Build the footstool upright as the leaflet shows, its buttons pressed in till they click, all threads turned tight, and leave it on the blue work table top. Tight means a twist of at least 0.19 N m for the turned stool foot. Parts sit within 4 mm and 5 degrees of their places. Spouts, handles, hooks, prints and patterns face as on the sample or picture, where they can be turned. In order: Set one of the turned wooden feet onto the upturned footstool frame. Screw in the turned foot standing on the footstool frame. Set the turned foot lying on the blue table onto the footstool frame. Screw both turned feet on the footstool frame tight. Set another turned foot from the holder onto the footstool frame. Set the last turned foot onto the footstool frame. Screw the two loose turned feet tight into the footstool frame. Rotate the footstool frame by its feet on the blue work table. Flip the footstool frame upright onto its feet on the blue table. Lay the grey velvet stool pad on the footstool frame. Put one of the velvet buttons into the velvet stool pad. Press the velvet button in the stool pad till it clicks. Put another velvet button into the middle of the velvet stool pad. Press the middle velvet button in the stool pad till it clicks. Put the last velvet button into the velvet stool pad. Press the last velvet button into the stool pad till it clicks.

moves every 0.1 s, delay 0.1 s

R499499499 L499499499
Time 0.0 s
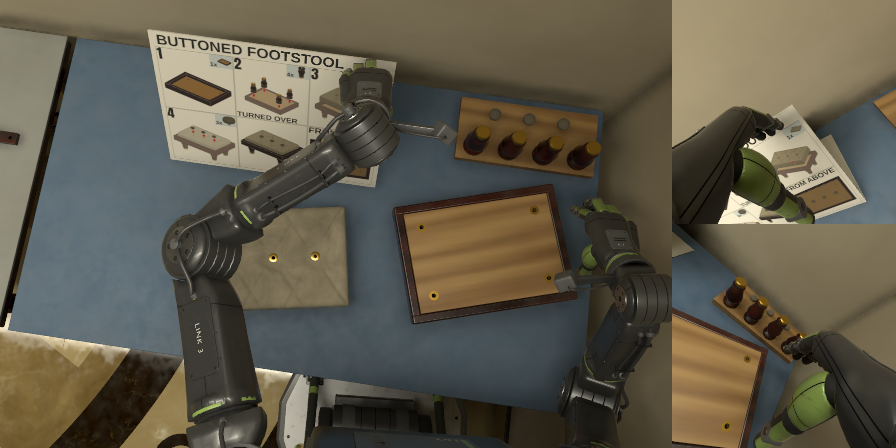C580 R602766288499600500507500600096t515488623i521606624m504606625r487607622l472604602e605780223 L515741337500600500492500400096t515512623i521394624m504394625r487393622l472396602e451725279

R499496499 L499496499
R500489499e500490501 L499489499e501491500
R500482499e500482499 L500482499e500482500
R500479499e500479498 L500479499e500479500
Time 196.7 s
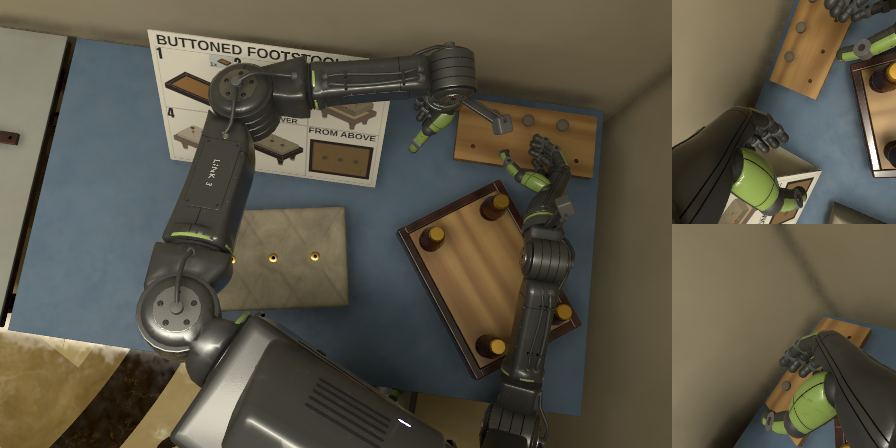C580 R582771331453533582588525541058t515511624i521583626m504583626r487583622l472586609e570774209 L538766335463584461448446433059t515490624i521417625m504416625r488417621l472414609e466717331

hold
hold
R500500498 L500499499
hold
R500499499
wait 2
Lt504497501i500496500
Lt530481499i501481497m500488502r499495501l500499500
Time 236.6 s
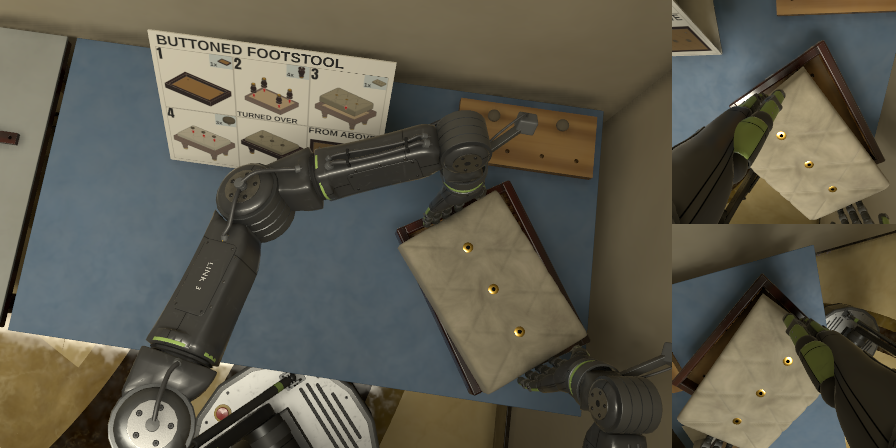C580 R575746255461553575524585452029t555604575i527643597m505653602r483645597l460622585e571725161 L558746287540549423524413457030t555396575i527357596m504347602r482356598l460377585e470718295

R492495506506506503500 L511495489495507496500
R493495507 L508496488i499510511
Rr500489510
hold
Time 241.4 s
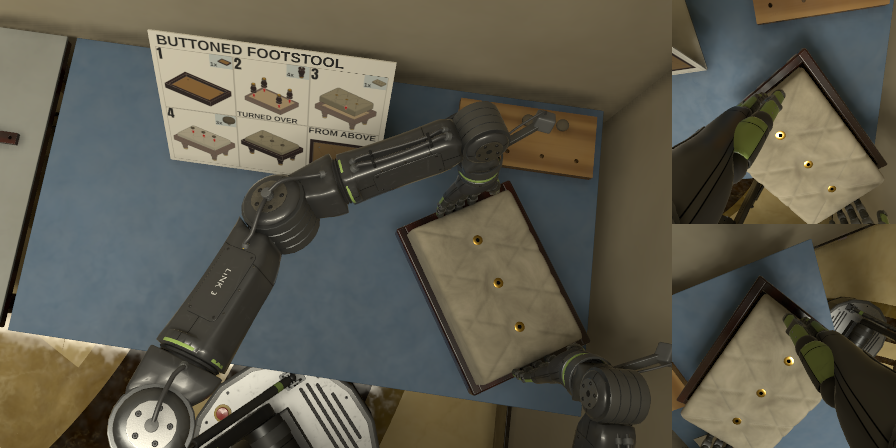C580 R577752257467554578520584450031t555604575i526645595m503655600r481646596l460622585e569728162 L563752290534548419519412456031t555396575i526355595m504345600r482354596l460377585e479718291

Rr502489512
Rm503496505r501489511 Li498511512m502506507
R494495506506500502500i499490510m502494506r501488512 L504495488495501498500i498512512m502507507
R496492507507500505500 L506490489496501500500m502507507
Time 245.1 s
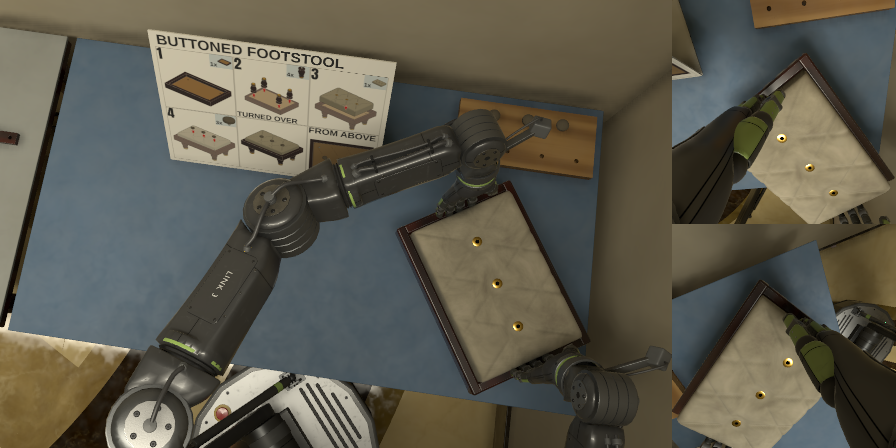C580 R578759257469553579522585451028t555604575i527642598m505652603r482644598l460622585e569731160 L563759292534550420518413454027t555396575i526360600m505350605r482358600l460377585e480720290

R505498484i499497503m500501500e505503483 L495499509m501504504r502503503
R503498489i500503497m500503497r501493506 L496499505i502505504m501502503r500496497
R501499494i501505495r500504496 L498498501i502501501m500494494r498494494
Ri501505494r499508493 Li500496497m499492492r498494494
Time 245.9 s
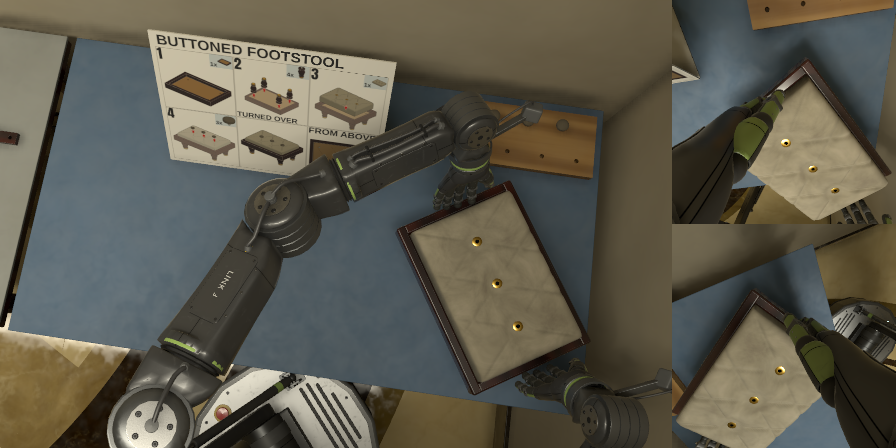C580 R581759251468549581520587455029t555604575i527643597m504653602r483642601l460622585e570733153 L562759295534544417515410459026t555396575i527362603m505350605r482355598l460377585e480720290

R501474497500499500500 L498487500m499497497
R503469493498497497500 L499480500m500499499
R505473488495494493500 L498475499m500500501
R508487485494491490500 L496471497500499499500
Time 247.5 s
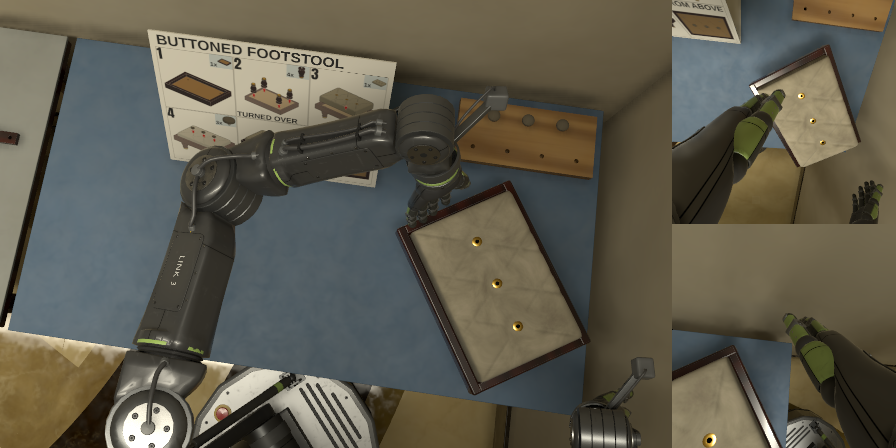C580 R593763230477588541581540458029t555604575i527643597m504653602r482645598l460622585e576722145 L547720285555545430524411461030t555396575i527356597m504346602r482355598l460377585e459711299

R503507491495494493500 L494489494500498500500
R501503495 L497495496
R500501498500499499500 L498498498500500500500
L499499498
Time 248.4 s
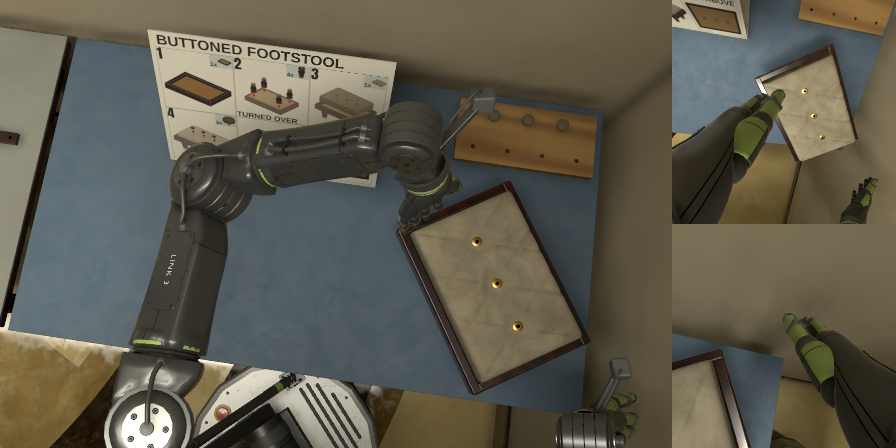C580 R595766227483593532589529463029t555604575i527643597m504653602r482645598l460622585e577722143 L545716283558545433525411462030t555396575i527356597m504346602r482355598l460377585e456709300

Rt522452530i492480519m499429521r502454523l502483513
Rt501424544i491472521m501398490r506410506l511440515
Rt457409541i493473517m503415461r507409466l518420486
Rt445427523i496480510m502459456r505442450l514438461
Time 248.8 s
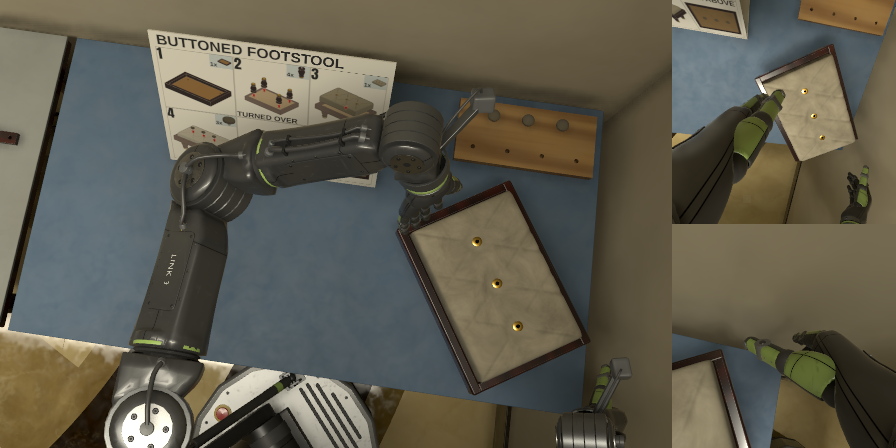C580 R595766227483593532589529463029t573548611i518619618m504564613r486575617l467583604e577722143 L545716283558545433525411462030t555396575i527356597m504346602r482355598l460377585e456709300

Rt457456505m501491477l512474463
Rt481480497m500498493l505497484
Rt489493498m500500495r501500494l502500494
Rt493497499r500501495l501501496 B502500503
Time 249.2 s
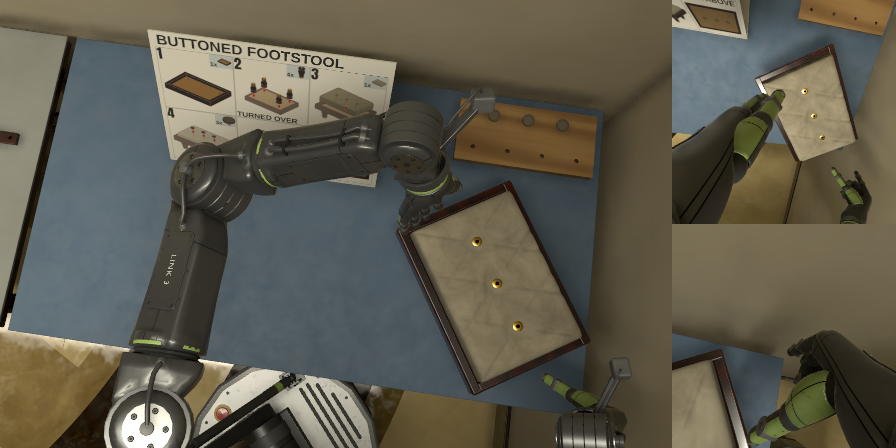C580 R595766227483593532589529463070t521489624i515606624m506543578r490539571l479538564e577722143 L545716283558545433525411462030t555396575i527356597m504346602r482355598l460377585e456709300

Rl500501497 B507501511
B515502524
B523503537
B530504549
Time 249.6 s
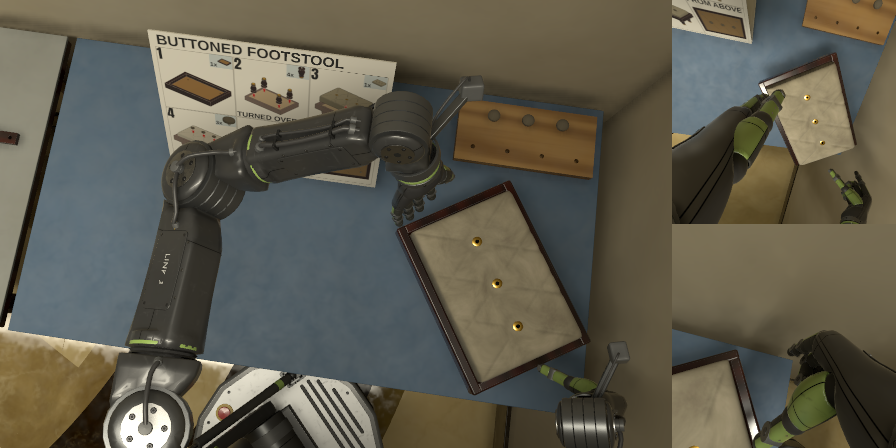C580 R595766235482593532590529468072t515488623i515606624m506544575r490540566l479539560e580722149 L542715288562545436526411463030t555396575i527356597m504346602r482355598l460377585e455709301

R501500501 B536506558
B540507565
B544508572
B546509576
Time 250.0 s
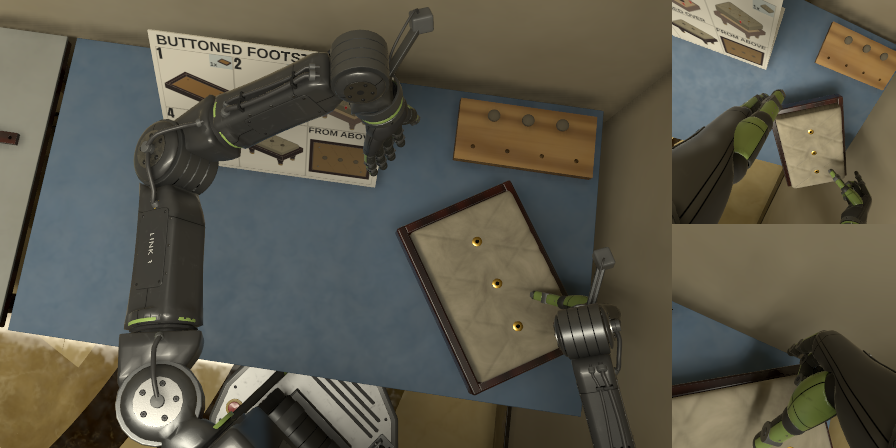C580 R594767269476593528594529484072t515488623i515606624m506544575r490540566l479539560e593722179 L532716312572545447533411468030t555396575i527356597m504346602r482355598l460377585e444709308

B547509577
B546508576
B545508574
B542508570
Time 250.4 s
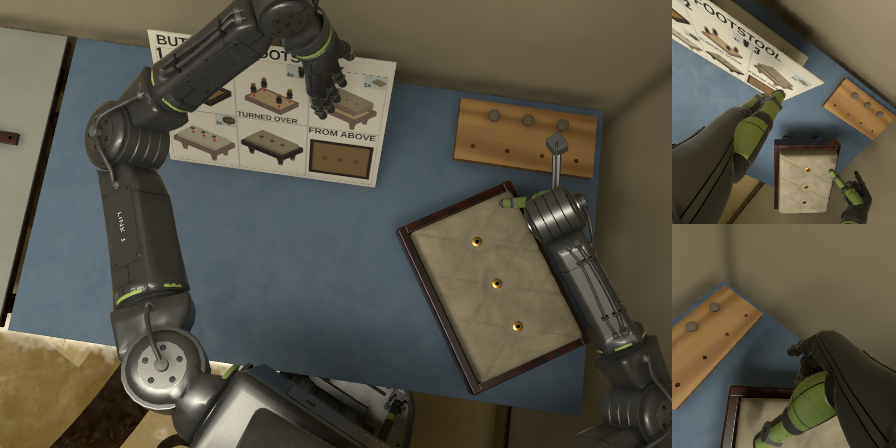C580 R582766311471593522596529506072t515488623i515606624m506544575r490540566l479539560e602722222 L512716339582545465539411477030t555396575i527356597m504346602r482355598l460377585e427709315

B537507561
B532505552
B526504542
B518503530
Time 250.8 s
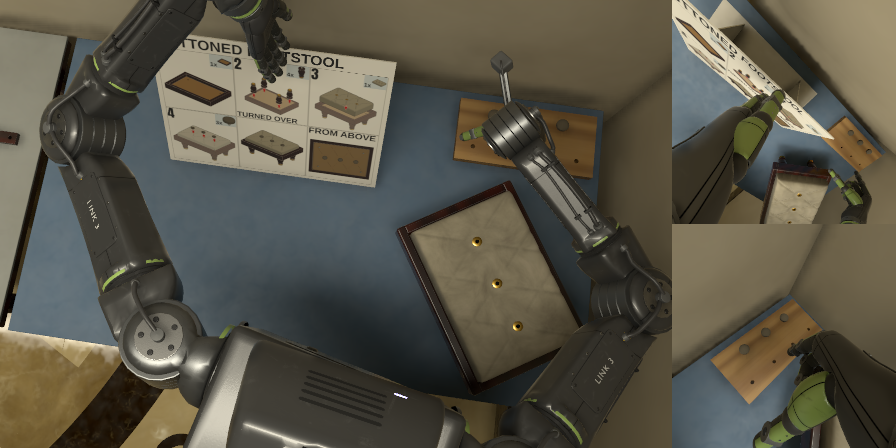C580 R567766341467593516593529523072t515488623i515606624m506544575r490540566l479539560e602722259 L492716356587545480542411484030t555396575i527356597m504346602r482355598l460377585e412709317

B510501517
hold
hold
hold
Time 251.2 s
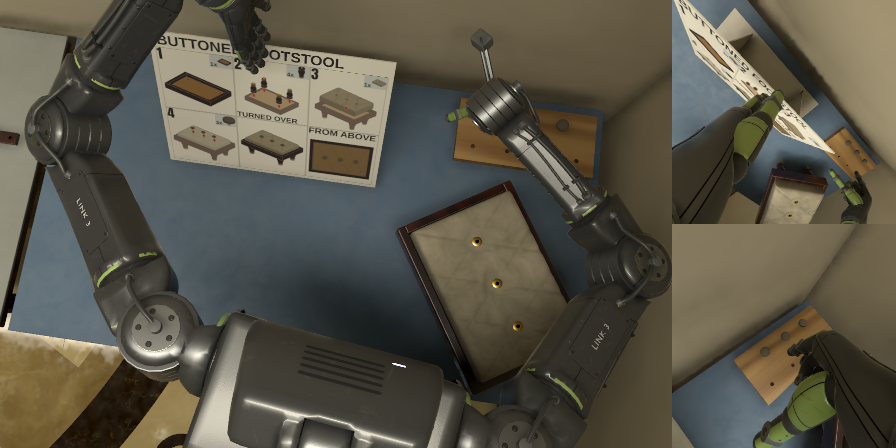C580 R562766347467593515592529527072t515488623i515606624m506544575r490540566l479539560e600722270 L487716359588545484543411486030t555396575i527356597m504346602r482355598l460377585e407709317

hold
hold
hold
hold
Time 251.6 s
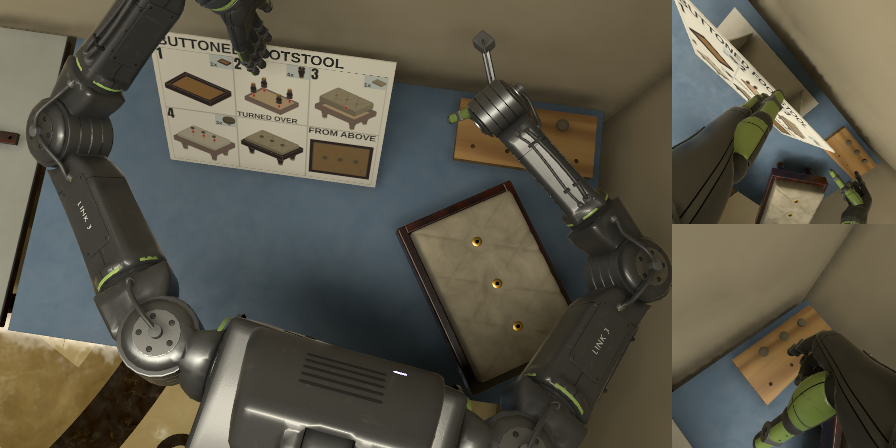C580 R562766347467593515592529527072t515488623i515606624m506544575r490540566l479539560e600722270 L487716359588545484543411486030t555396575i527356597m504346602r482355598l460377585e408709317

hold
hold
hold
R505507502499499497500t500509501i500491501
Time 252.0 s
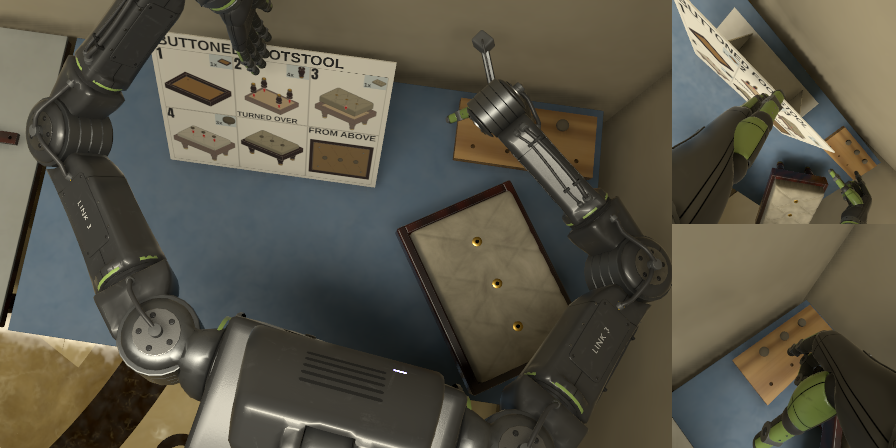C580 R562766347467593515592529527072t515488623i515606624m506544575r490540566l479539560e600722270 L487716359588545484543411486030t555396575i527356597m504346602r482355598l460377585e408709317

R510516507498497494500t500511501i500489501
R515525511497496492500t500513501i500487501
R519531513496495490500t500510497i500487491
R521534514496494488500t500511491i500486486
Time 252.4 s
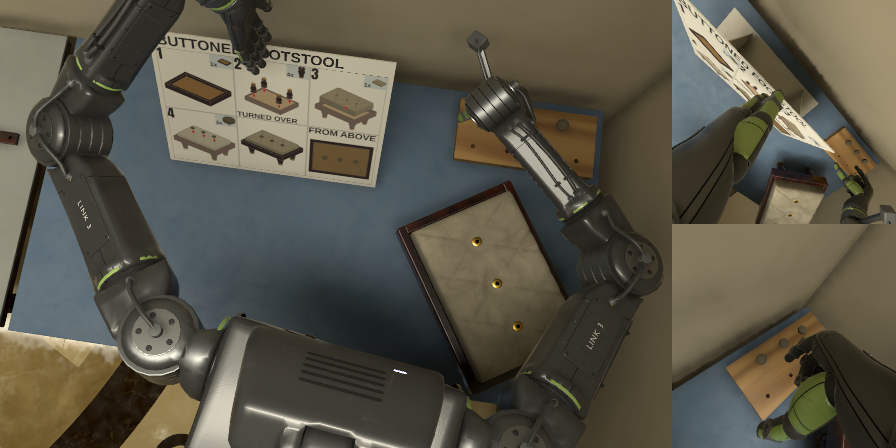C580 R567775351475596510593521530053t515500624i515592625m506544575r490540566l479539560e598723272 L487716359588545484543411486030t555396575i527356597m504346602r482355598l460377585e408709317

R522534514496494487500t501513483i501488483
R521533514496494488500t500510485i501490490
R519531513497495489500t500511490i500497496
R515525510498496491500t499504496i500496499e480505510
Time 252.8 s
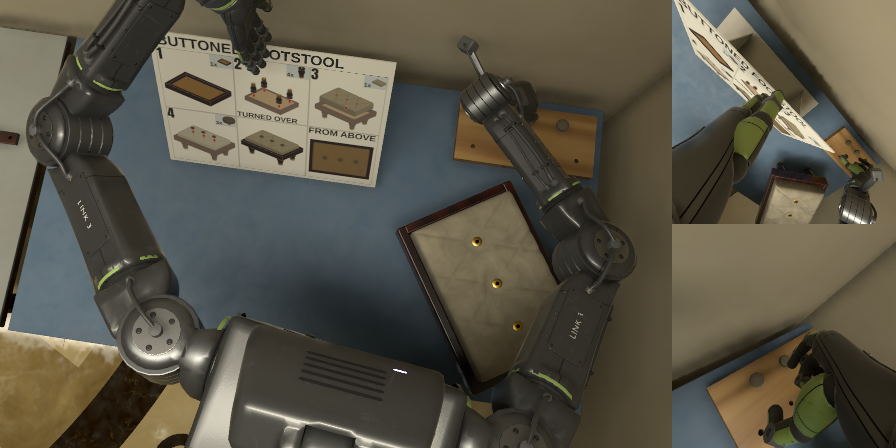C580 R577790357492600502592507537030t516515608i516575608m506544575r490540566l479539560e591727276 L487716359588545484543411486030t555396575i527356597m504346602r482355598l460377585e408709317

R511516507499497493500t500504499
R506507503t500501500m500500499
Rt501506499i501493498m501500497r500500498l500500498
Rt501500500i500498500m500500499r500500499l500500499
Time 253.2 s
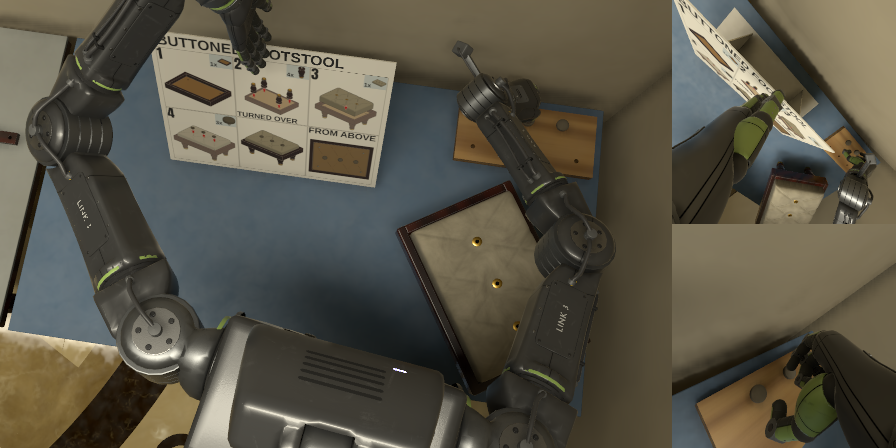C580 R581797360500600500591500540024t516520606i517573607m506544574r490540566l479539560e585729279 L487716359588545484543411486030t555396575i527356597m504346602r482355598l460377585e408709317

R500498498500500500500t501505499i501494499m500500498r500500498l500500498
R500500499t500499500i499503501m500500501r500500501l501500501
R497510500
R495520501
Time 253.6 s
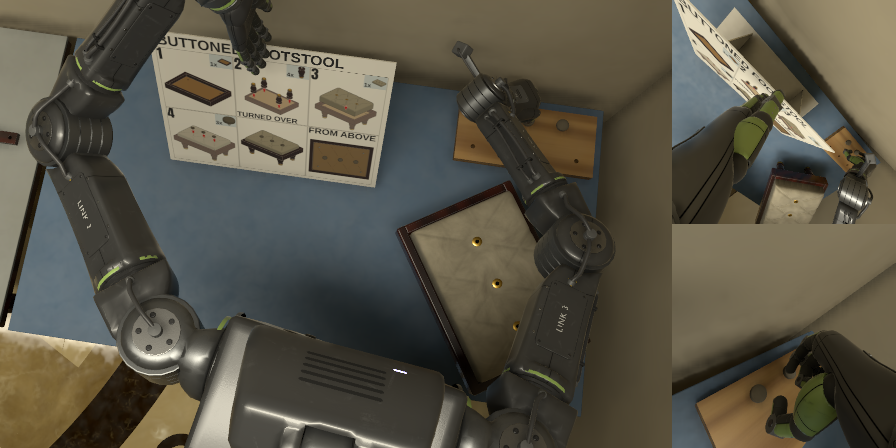C580 R581797360500600500591500540019t517523606i517570607m506544573r490540565l479539559e584729279 L487716359588545484543411486030t555396575i527356597m504346602r482355598l460377585e408709317

R495523501i500502500
R496519501
R498516499
R500512498
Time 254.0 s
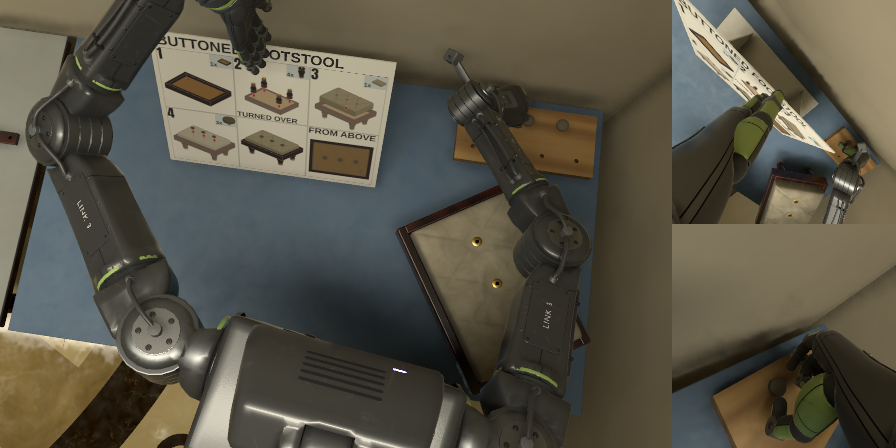C580 R578807361500600500591500540022t516522606i517573607m506544574r490540566l479539560e578733280 L487716359588545484543411486030t555396575i527356597m504346602r482355598l460377585e408709317

R501506498
hold
hold
R500499498
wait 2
R501500499
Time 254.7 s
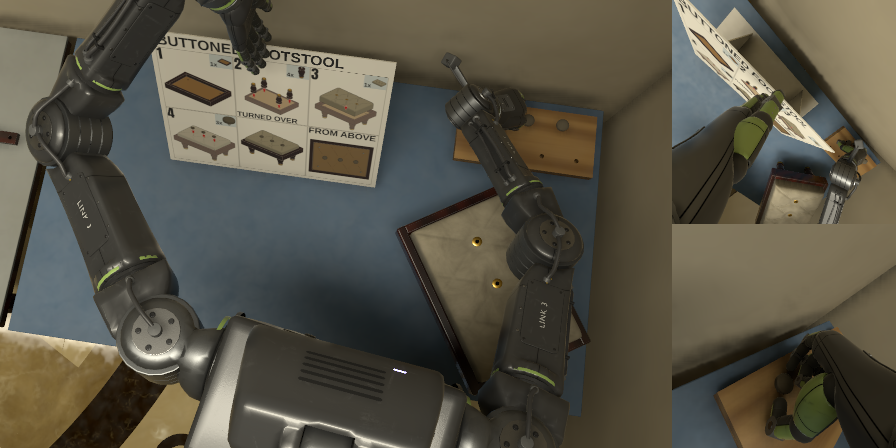C580 R578810361500600500591500540022t516522606i517573607m506544574r490540566l479539560e576735280 L487716359588545484543411486030t555396575i527356597m504346602r482355598l460377585e408709317

hold
R500500499t500504500i500495500
R500500498
Rt501504500
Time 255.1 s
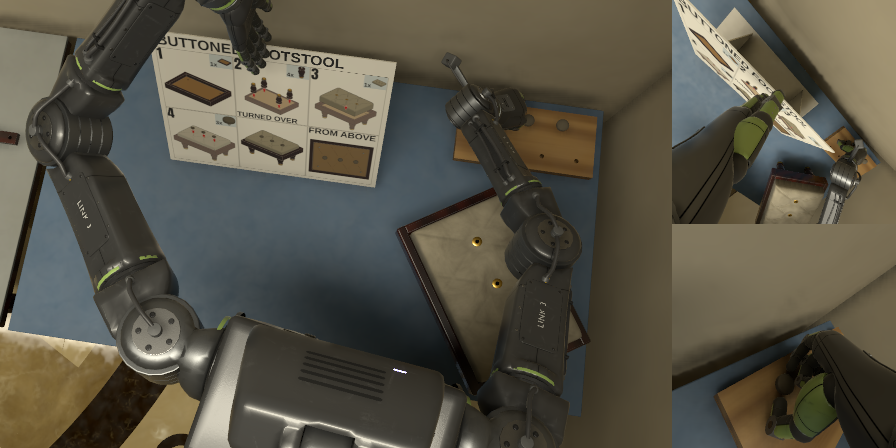C580 R578810361500600500592500540019t516523606i517570607m506544574r490540566l479539560e575735280 L487716359588545484543411486030t555396575i527356597m504346602r482355598l460377585e408709317

Ri501495500
Rt501502500
Ri500495500
Rt500503500i499500500
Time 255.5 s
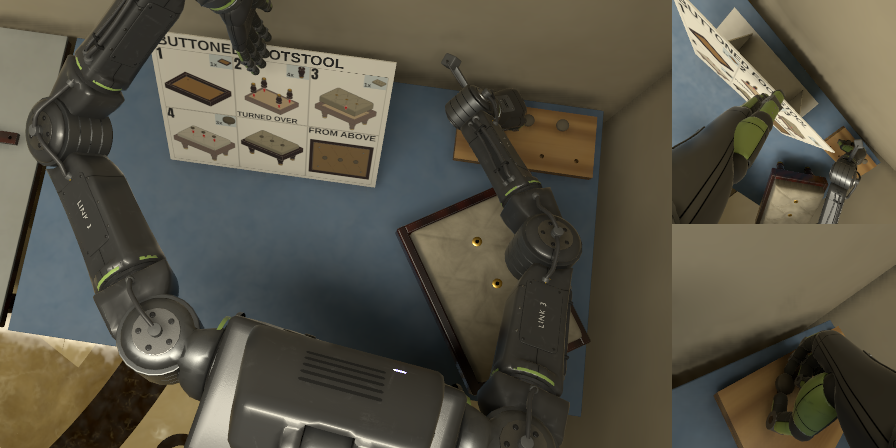C580 R578810361500600500591500540013t518527606i518565607m506544574r490540566l479539560e575735280 L487716359588545484543411486030t555396575i527356597m504346602r482355598l460377585e408709317

Rt500503500i500501500
Rt500504500i500501500
Rt500504500
hold
Rt500500499i500497499
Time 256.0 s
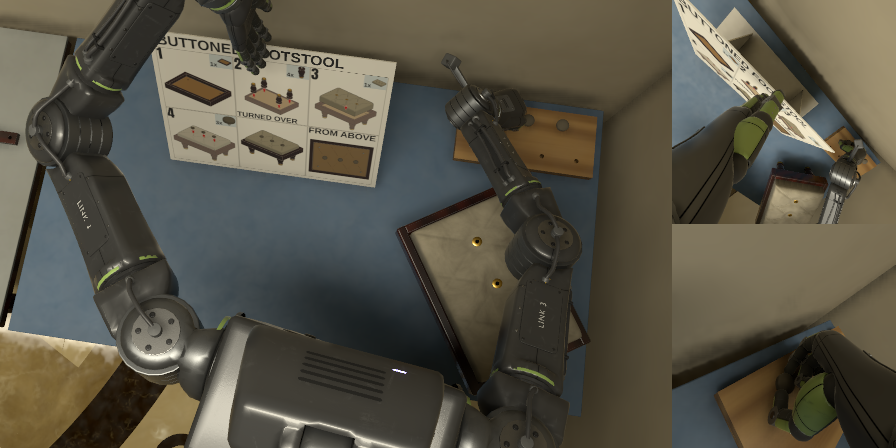C580 R578810361500600500591500540010t518531606i518566608m506544574r490540566l479539560e575735280 L487716359588545484543411486030t555396575i527356597m504346602r482355598l460377585e408709317

R501500499t500503498i501494498m500500497r500500497l500500498
R501501499t500506497i501492497
Rt501507497m500500497r500500497l501500497
R500501498t501508497m500500497r500500497l501500497
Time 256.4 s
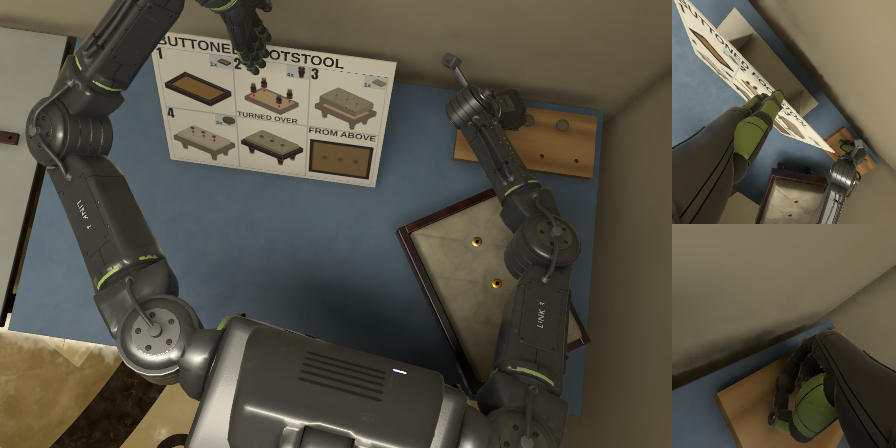C580 R579810361500600500592500540010t517530606i518565607m506544571r490540564l479539558e575735280 L487716359588545484543411486030t555396575i527356597m504346602r482355598l460377585e408709317

Rm500500497r500500497
Rm500500497r500500497l500500498
Rm500500497r500500497l500500498
hold
R500500498m500500497r500501497l500501498
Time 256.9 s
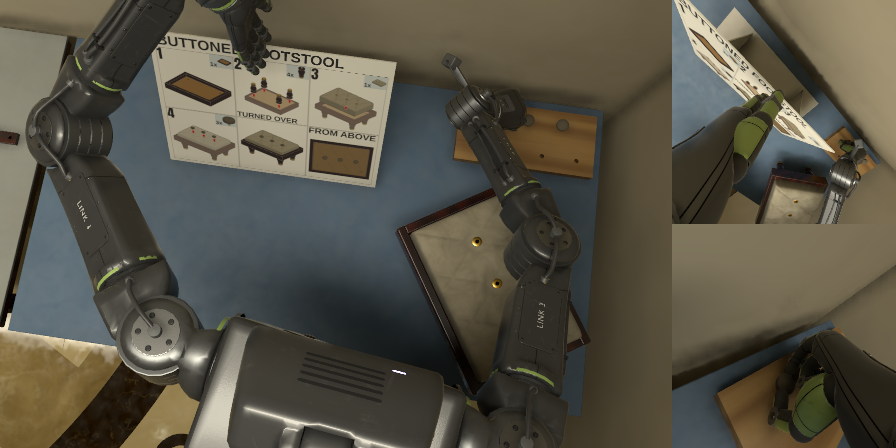C580 R579810361500600500591500540010t517530606i518565607m506544567r490540559l479539554e575735280 L487716359588545484543411486030t555396575i527356597m504346602r482355598l460377585e408709317

hold
hold
Rm500501498r500501499l500501498
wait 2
R500493498r499501499l500501500
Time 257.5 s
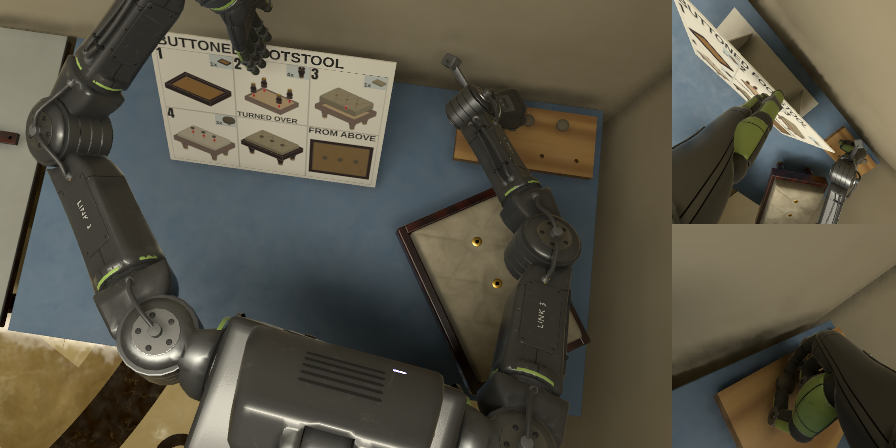C580 R578810361500600500591500540010t517530606i518565607m506545563r490541557l478541551e575735280 L487716359588545484543411486030t555396575i527356597m504346602r482355598l460377585e408709317

R500486498
R500481498500499499500t500506498r500501499
R498483496500496499500t500504499i501496499r500501499
R495485494499492500500t500503499m500500501r500501500
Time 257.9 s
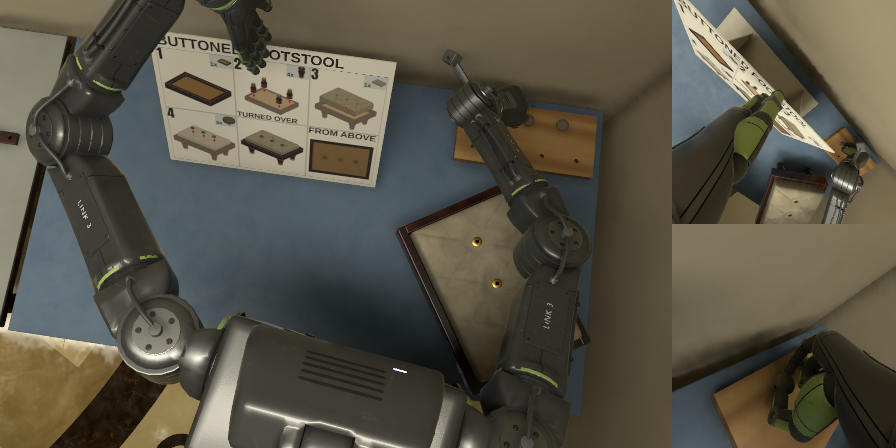C580 R578805361501600500591499542010t518530606i518565607m506545563r490542556l478542551e578734279 L487716359588545484543411486030t555396575i527356597m504346602r482355598l460377585e408709317

R493487492499488500500i500497499r500500501l501499501
R491489489499485499500i500497499m500499502
R490491487498482498500t500503498r500499501
R489491488498481499500
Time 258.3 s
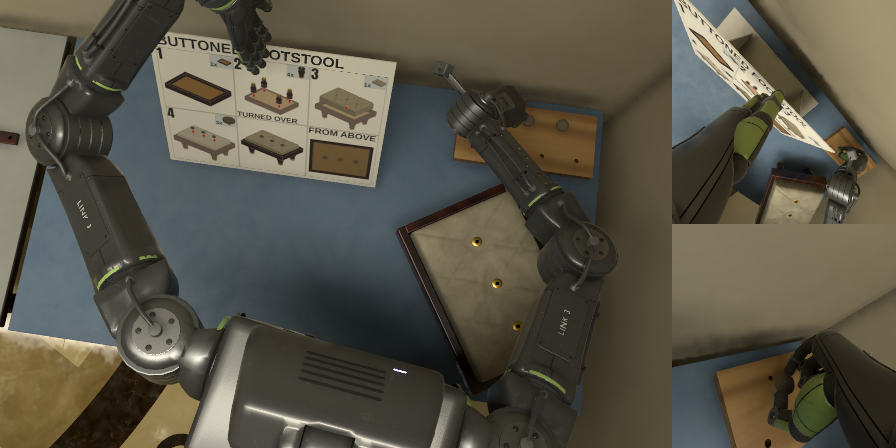C580 R575800357502600499581499558010t518530607i517565608m506545564r490542557l478541552e586732276 L487716359588545484543411486030t555396575i527356597m504346602r482355598l460377585e408709317

R488491488499482499500e517492492
R488491488499482499500
R489490488498481499500
R489490488498481499500t500504499
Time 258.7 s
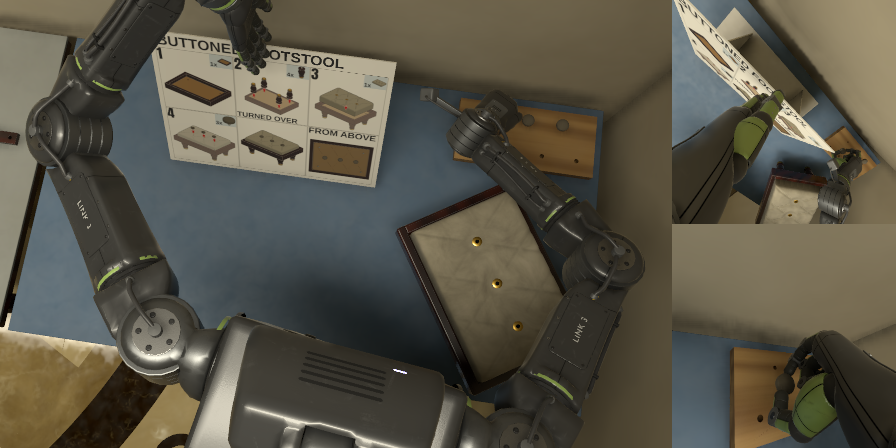C580 R570796353505600498562498578010t518530606i517565608m506544565r490542557l478541552e594729272 L487716359588545484543411486030t555396575i527356597m504346602r482355598l460377585e408709317

R489491488499481499500r500501500
R489491488499481499500i501495498m500501499
R489491488498482499500t501505498r500501499
R488490488498482499500
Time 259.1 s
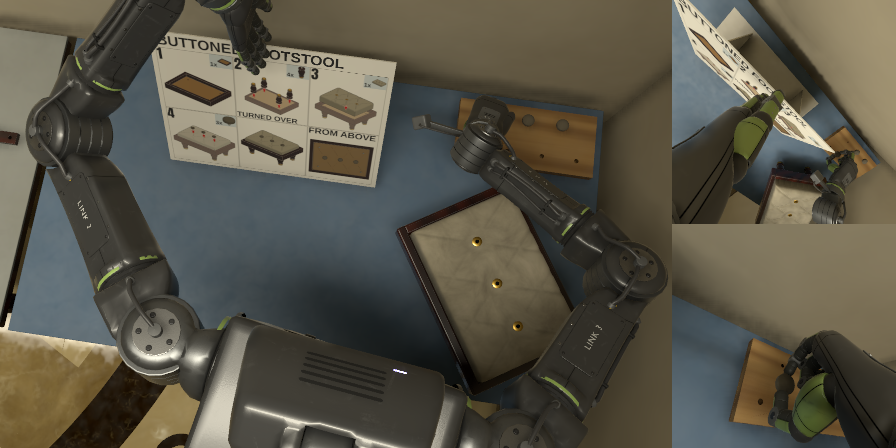C580 R565792348508600498538498593010t517530606i518565608m506545564r490542557l478541552e601726268 L487716359588545484543411486030t555396575i527356597m504346602r482355598l460377585e408709317

R488490488499481499500m500500499l500501499e510489495
R489491488499481499500
R489491488498481499500
R489490488498482499500
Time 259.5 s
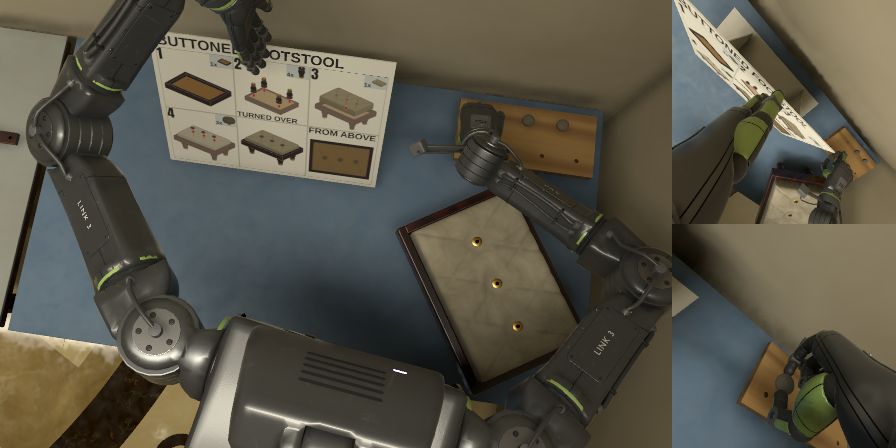C580 R560789343511599499510499599010t518530606i518565608m506545563r490543556l478542551e605722265 L487716359588545484543411486030t555396575i527356597m504346602r482355598l460377585e408709317

R489490488499482499500
R489491488499481500500
R489491488498481499500
R489490488498481499500
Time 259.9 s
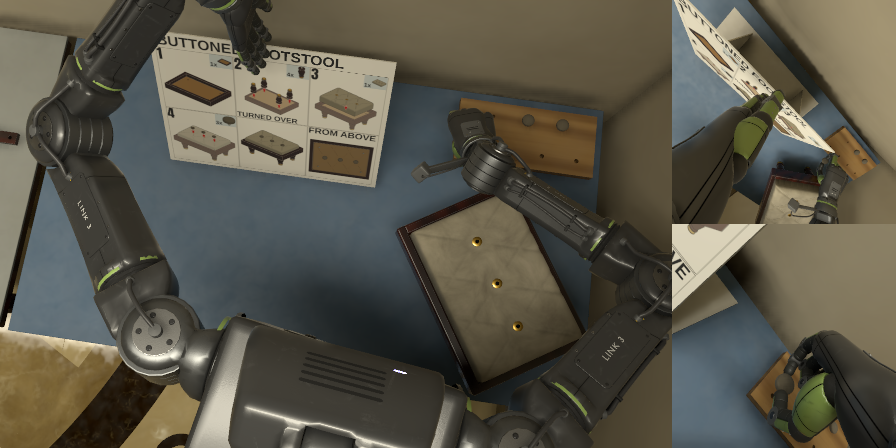C580 R555785339513599501482501598010t518530606i518565608m506545563r490543556l478542551e609719263 L487716359588545484543411486030t555396575i527356597m504346602r482355598l460377585e408709317

R488490488499481499500e504487499
R489490488499482499500
R489491488498482499500
R489491488498481499500
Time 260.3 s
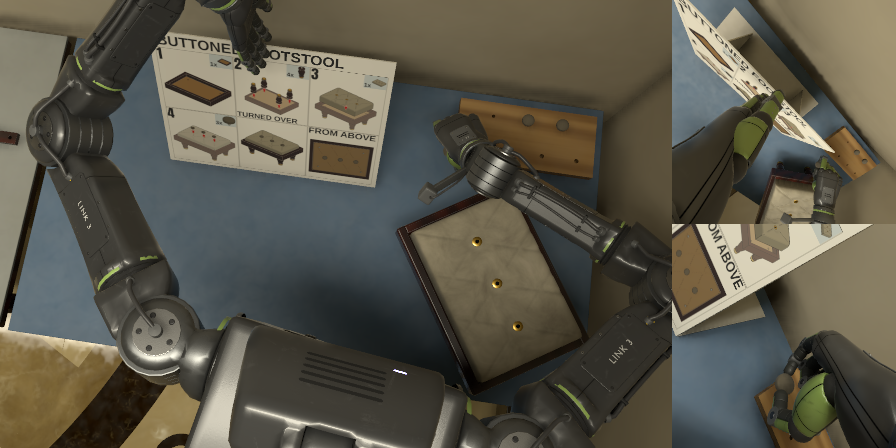C580 R550781334515599503456504590010t518530606i518565608m506545563r490543556l478542551e611714262 L487716359588545484543411486030t555396575i527356597m504346602r482355598l460377585e408709317

R489490488499481499500
R489490488499481499500
R489490488498482499500
R489491488498482499500
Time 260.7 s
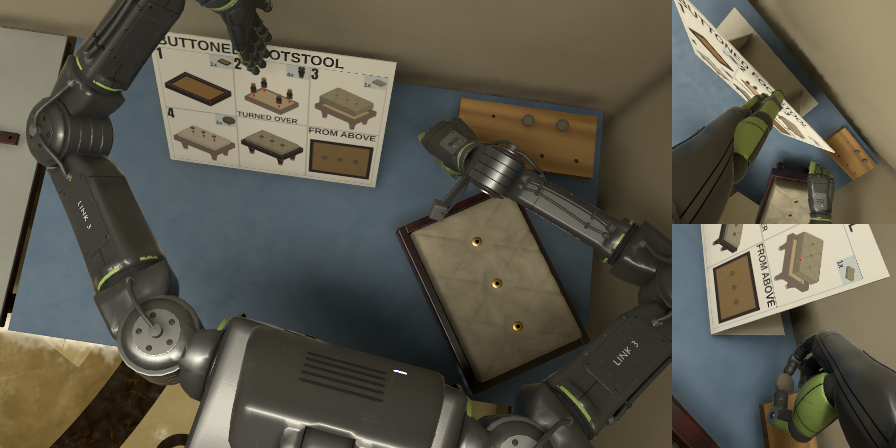C580 R546777330516598506433506574010t518530606i518565608m506545563r490543556l478542551e612709262 L487716359588545484543411486030t555396575i527356597m504346602r482355598l460377585e408709317

R490491488499481499500
R492492488499481499500
R495492488498481499500
R499494488498481500500e501495499
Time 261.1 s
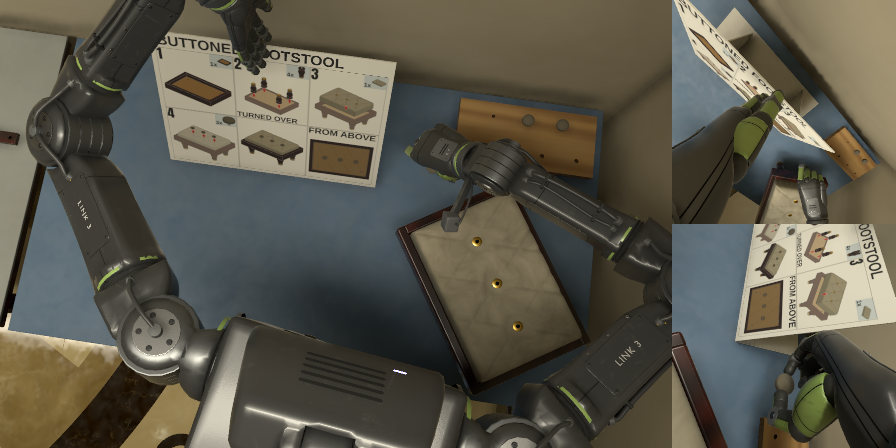C580 R541774325516598509415509553010t518530606i518565608m506545563r490543556l478542551e612706262 L487716359588545484543411486030t555396575i527356597m504346602r482355598l460377585e408709317

R503495488498481500500e502495498
R505496488498481500500
R506496488497481500500
R506495489498481501500
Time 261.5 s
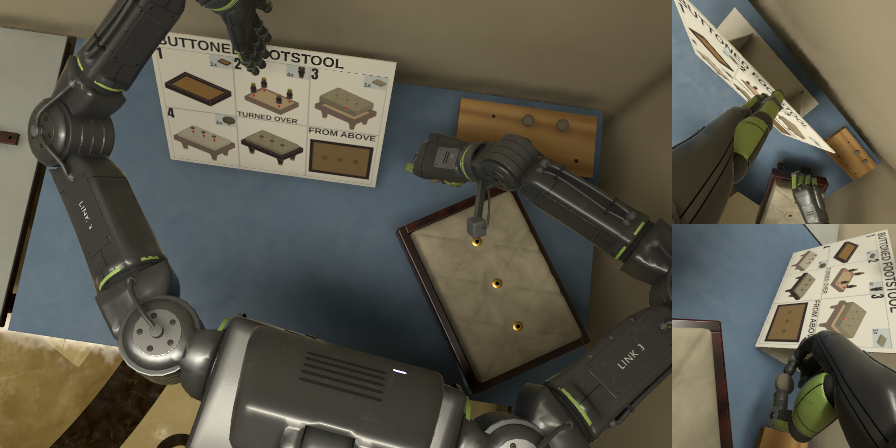C580 R542772320514598510404511527010t518530606i518565608m506545563r490543556l478542551e613704261 L487716359588545484543411486030t555396575i527356597m504346602r482355598l460377585e408710317

R506497489498481501500
R507498489498481500500
R507497489498481500500
R506496488498481500500
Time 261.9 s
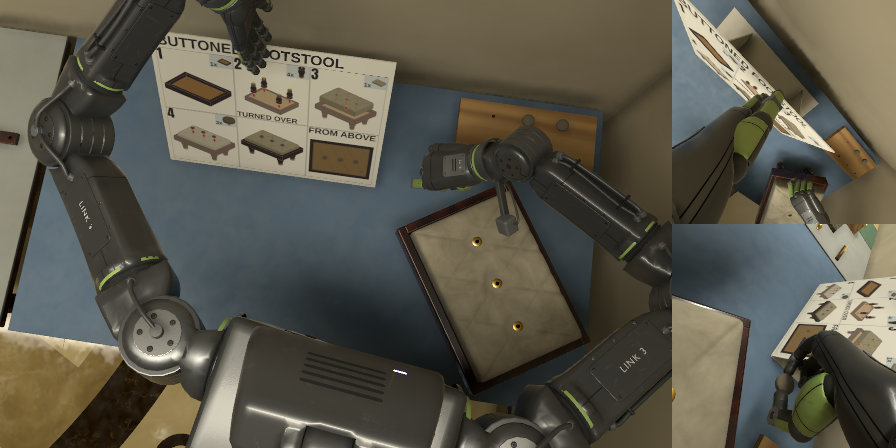C580 R545771316511599511401511499010t518530606i518565608m506545563r490543556l478542551e614706259 L487716359588545484543411486030t555396575i527356597m504346602r482355598l460377585e408710317

R506497488497481500500
R506497489498481500500e496500505
R506497489498481500500e497498504
R507496489498482500500
